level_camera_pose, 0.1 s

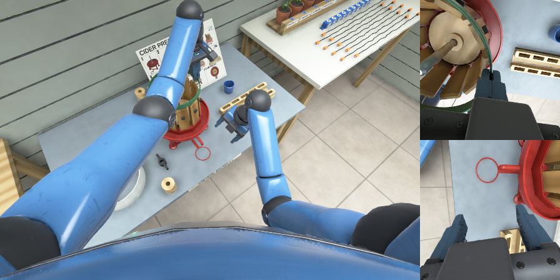R 63 681 409, -35 93 11, -70 -34 63, 76. L -56 564 595, 0 100 0, 81 0 59, 4. Base. Camera 869, 0 88 48, 100 0 0
R516670352465593511430466563076 L486641399500600500581500559004 B500500500

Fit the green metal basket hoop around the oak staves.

L486644399499600500581501559000
